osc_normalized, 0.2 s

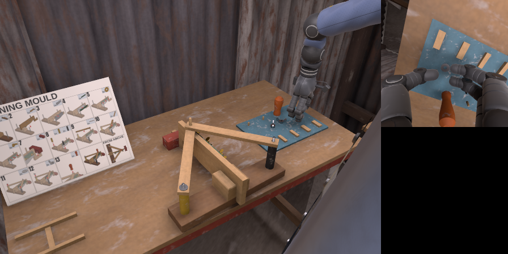R 695 -715 860, 0 0 -100, -26 97 0, 22, tips 0 -23 158, 15 21 160, -15 21 160. Base. Camera 58 247 1593, 67 -45 -59, -58 -82 -3

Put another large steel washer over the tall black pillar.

[0.004, 0.002, -0.106, 0.005, -0.004, 0.000, 0.71, 0.000, 0.000, 0.000, 0.000, 0.000, 0.000, 0.000, 0.000, 0.000, 0.000, 0.000, 0.000]
